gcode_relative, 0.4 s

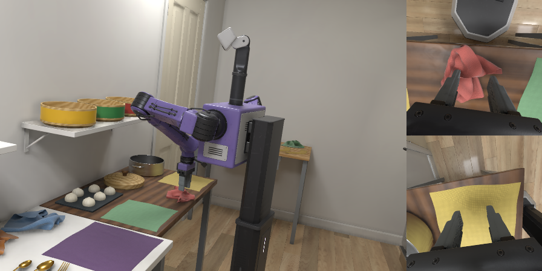R 420 -391 912, 0 0 -100, -99 -17 0, 45. L 266 -12 870, 0 -1 -100, -4 100 -1, 50. Base. Camera -567 1549 1457, 43 -88 -18, -88 -45 11

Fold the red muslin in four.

T2 G91 G1 X13.2 Y21.8 Z8.9 A0.4 B-0.1 C-16.8 S47.4
